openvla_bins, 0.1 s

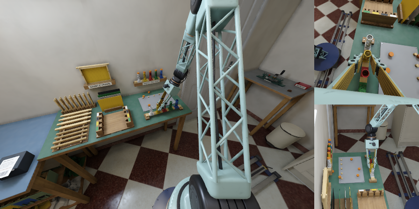R 22 22 934, -46 78 43, -37 -61 70, 33. Camera 710, 0 -75 -66

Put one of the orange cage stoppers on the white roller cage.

132 122 124 128 128 128 47
